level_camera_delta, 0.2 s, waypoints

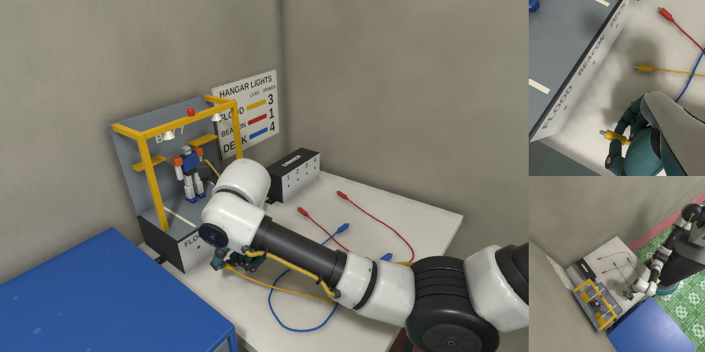R -111 459 463, -55 81 -19, 53 52 68, 0, tips 18 35 106, 19 55 107, 6 45 63, -10 41 56, -22 42 51. Base. Camera 497, -3 48 87, 100 7 0

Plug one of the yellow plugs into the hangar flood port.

R498504502499500501499t502515491i503487491r499502499l500499500 B500500500
